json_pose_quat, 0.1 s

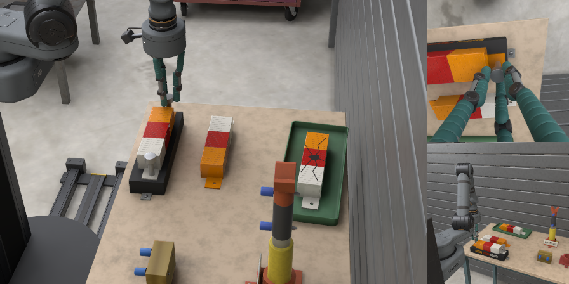R 439 60 98, 0 0 -100, -62 78 0, 24. Base. Camera 771 -1343 1084, -12 78 -62, 99 14 -2
{"arm": {"position": [0.439, 0.060, 0.098], "rotation": [0.000, -0.330, 0.944, 0.002], "gripper": 0.024}, "base": [0.000, 0.000, 0.000]}

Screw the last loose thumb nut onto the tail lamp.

{"arm": {"position": [0.440, 0.059, 0.097], "rotation": [-0.003, -0.096, 0.995, -0.001], "gripper": 0.014}}
